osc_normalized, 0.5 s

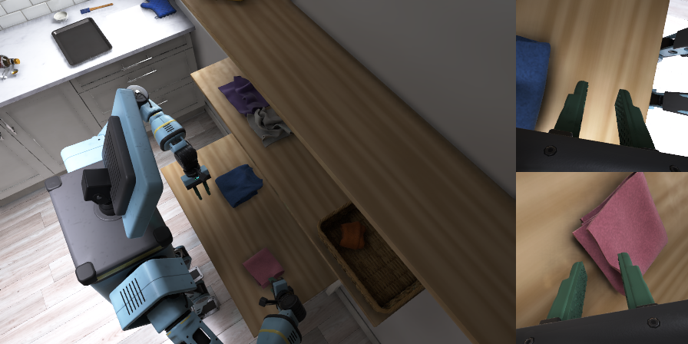R 340 -343 861, 3 62 -79, 25 76 60, 34. L 288 124 933, 0 -46 -89, -100 0 0, 31. Base. Camera 158 -553 2236, 26 43 -87, 85 -53 -1

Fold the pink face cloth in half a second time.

[-0.040, 0.000, 0.146, -0.193, 0.186, -0.347, 0.30, 0.000, 0.000, 0.000, 0.000, 0.000, 0.000, 0.45, 0.000, 0.000, 0.000]
